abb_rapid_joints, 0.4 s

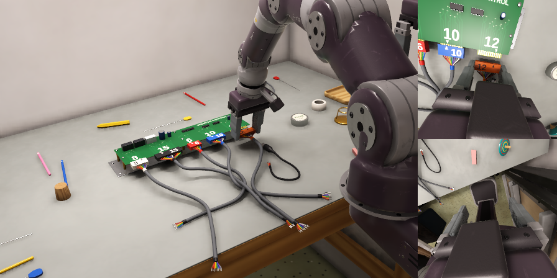R joints -18 -3 13 118 0 52 18, 336 -98 273, 0 0 -100, 0 -100 0, 94. L joints -3 57 14 64 -5 32 18, 618 169 43, 21 4 -98, 18 -98 0, 55. Torso joints 754. Base. Camera -337 560 585, 84 -25 -48, -32 -94 -7
T_ROB_R: MoveAbsJ [-18.3,-3.0,13.3,117.7,0.0,52.0,18.3], vmax, fine, tool0;
T_ROB_R: g_MoveTo 94.0;
T_ROB_L: MoveAbsJ [-3.2,57.1,14.4,64.1,-5.4,32.4,17.6], vmax, fine, tool0;
T_ROB_L: g_MoveTo 54.9;
Set_torso [754.4];
Set_base [0.0,0.0,0.0];

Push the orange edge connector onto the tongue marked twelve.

T_ROB_R: MoveAbsJ [-18.3,-2.9,13.3,117.7,0.0,52.0,18.3], vmax, fine, tool0;
T_ROB_L: MoveAbsJ [-2.8,61.8,11.3,58.3,-4.9,37.2,16.4], vmax, fine, tool0;
T_ROB_L: g_MoveTo 45.0;
Set_base [-0.2,-0.1,0.0];
